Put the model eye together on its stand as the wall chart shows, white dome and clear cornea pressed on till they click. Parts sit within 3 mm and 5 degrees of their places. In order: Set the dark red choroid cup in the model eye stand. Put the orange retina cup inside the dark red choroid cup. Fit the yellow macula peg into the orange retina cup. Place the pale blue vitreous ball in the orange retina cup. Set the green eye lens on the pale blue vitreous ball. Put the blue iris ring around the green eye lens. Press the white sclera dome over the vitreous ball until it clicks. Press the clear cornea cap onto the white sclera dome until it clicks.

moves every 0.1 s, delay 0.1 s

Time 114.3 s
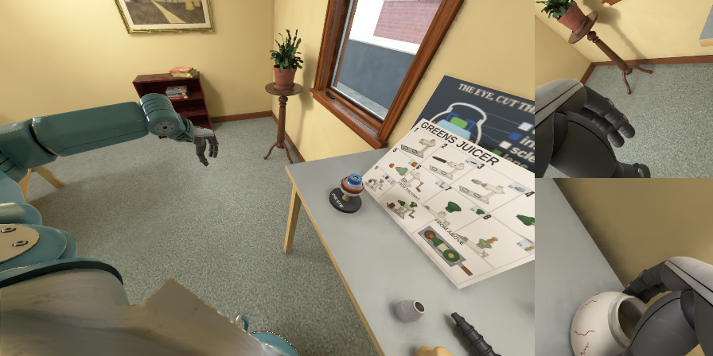C544 R689626272500600500581500559074t515503625i521592625m504592625e620576205 L452592371500600500471500404032t515477625i521430625m504430625e386542303

R464462489500496500500
R454460487500494500500
R448460488500493501500
R446461490500492501500
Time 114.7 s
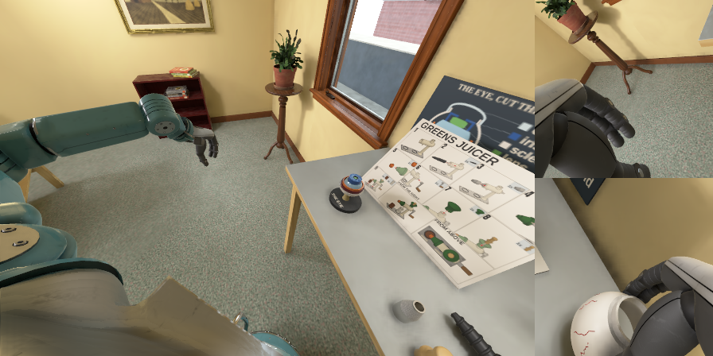C544 R675611268501600500577499564074t515503625i521592625m504592625e622570189 L452592371500600501471500404032t515477625i521430625m504430625e386542303

R446462494500492501500t503534496i499476499m500490499
R445463498500491501500
R444465505500489501500
R445468512499488501500
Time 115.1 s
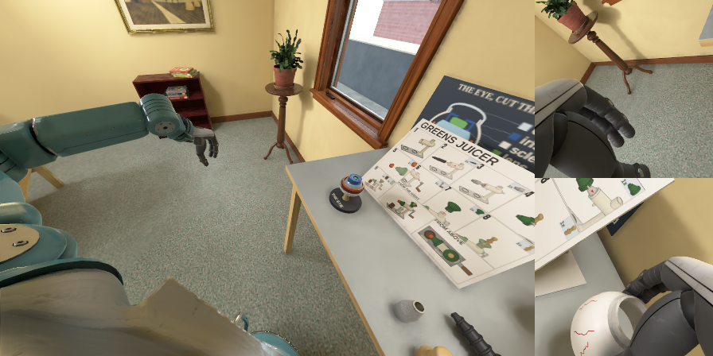C544 R652595266501600500569499572074t515503625i521592625m504592625e623557176 L452592371500600501471500404032t515477625i521430625m504430625e386542303

R453474519500488501500e505510520
R461481524500489501500e504527532
R464485529500489501500
R463487537500488500500
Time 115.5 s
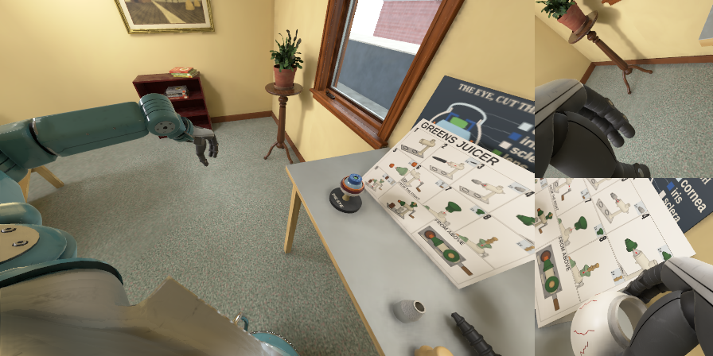C544 R632584273501600500556500583074t515503625i521592625m504592625e624559183 L452592371500600501471500404032t515477625i521430625m504430625e386542303

R460490546500486500500e500520561
R461494553500486501500
R463497556501487501500
R465500557501488500500
